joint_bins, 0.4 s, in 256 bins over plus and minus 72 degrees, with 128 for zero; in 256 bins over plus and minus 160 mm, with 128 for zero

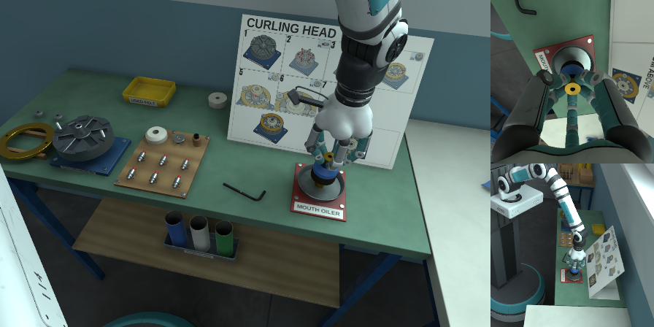R joints 2 50 91 0 39 28, 643 -19 103, 0 0 -100, 87 -50 0, 22, tips 0 -19 147, 19 -5 147, 11 17 147, -11 15 147, -18 -5 146. Torso joints 835. Base. Camera 231 -207 542, 45 49 -75, 76 -65 3

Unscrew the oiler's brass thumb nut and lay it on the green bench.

128 128 128 128 128 47 12 128 128 128 128 128 128 128 127 127 128 128 128 128 128 128 128 128 128 128
